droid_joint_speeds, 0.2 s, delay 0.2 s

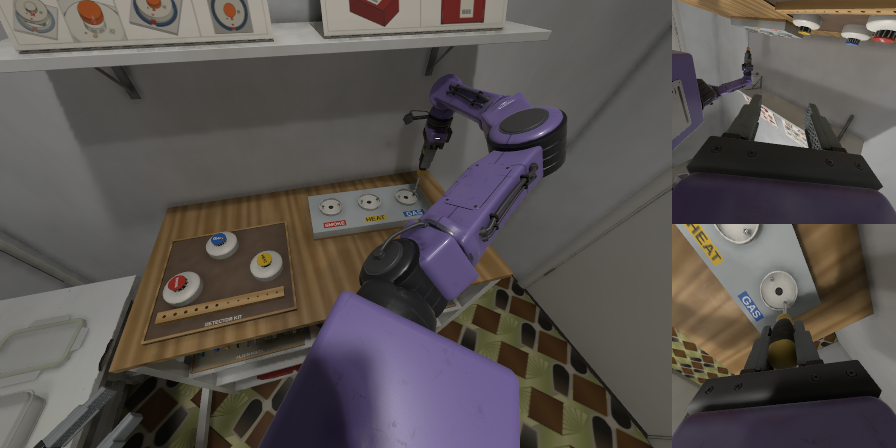R joints 45 126 106 67 -29 -96 130, 123 -794 212, 0 -1 -100, 34 -94 1, 30. L joints 79 73 76 122 14 -47 -103, 396 82 193, 0 -100 -6, 100 0 -1, 60. Torso joints 804. Base. Head -62 49. Camera 86 -68 647, 30 -58 -75, -89 -46 0

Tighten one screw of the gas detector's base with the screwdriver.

[0.29, 0.00, 0.03, 0.05, -0.17, -0.21, -1.08, 0.78, 0.00, 0.02, 0.00, 0.00, 0.01, -0.02, 0.00, 0.36, 0.000, 0.000, 0.000, 0.00, 0.00, 0.00]
